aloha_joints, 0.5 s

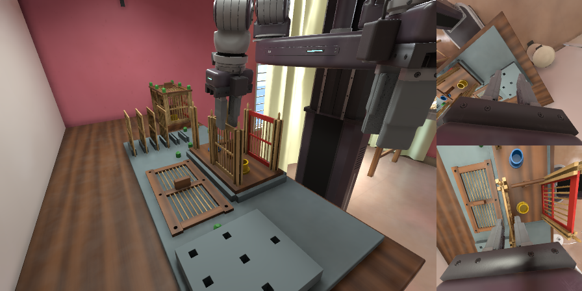R joints -37 44 21 87 -11 33 -43, 402 42 980, 0 -13 -99, -100 0 0, 24. L joints 26 27 16 115 0 21 -72, 367 341 1045, 0 0 -100, 71 71 0, 34. Torso joints 851. Base. Camera 650 434 1137, -45 -79 -43, -86 51 -3
[0.460, 0.472, 0.281, 2.009, 0.005, 0.373, -1.249, 0.37, -0.649, 0.764, 0.371, 1.516, -0.189, 0.575, -0.759, 0.26, 0.851, 0.000, 0.000, 0.000]

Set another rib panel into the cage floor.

[0.459, 0.472, 0.281, 2.009, 0.005, 0.373, -1.247, 0.37, -0.489, 0.586, 0.400, 1.680, -0.194, 0.521, -0.912, 0.26, 0.851, 0.000, 0.000, 0.000]
